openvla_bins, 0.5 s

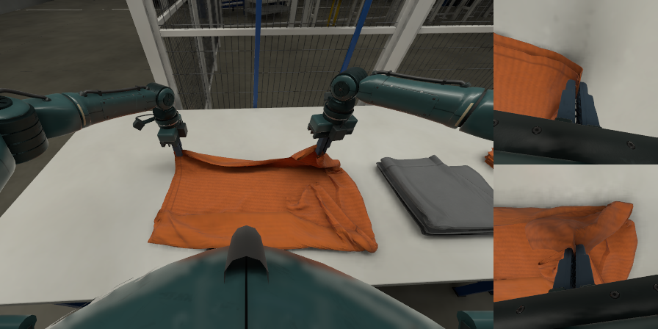R 229 -44 588, -1 66 75, 98 -13 13, 3. L -237 -44 671, -1 67 74, -3 -74 67, 4. Base. Head 0 48. Camera 1342, 0 -67 -74

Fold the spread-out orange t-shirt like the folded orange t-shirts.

129 109 111 128 123 122 2 126 129 115 128 128 128 3 128 128 128 128 128
